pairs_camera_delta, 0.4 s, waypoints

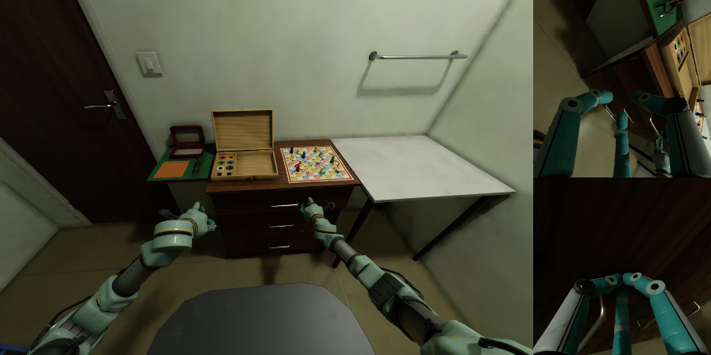R 205 130 911, -9 -34 94, 3 94 35, 0, tips 0 -7 145, 6 5 148, -7 4 148. L -233 148 647, -8 4 100, -6 -100 3, 33, tips 0 24 146, 21 -12 146, -21 -12 146. Base. Head -5 40. Camera 749, 0 -76 -65

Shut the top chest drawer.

R: position x=-1 y=-4 z=+5 rotation rx=-0.6 ry=+0.1 rz=+0.0 grip=+49 thumb thumb_x=+0 thumb_y=+28 thumb_z=-22 index index_x=-40 index_y=-24 index_z=-43 middle middle_x=+40 middle_y=-23 middle_z=-42 | L: position x=+0 y=+0 z=+0 rotation rx=-0.2 ry=+0.2 rz=-0.1 grip=+1 thumb thumb_x=+0 thumb_y=+0 thumb_z=+0 index index_x=+0 index_y=+0 index_z=+0 middle middle_x=+0 middle_y=+0 middle_z=+0 | base forward=+0 left=+1 turn_left=+0.0 | head pan=+0.7 tilt=+1.0
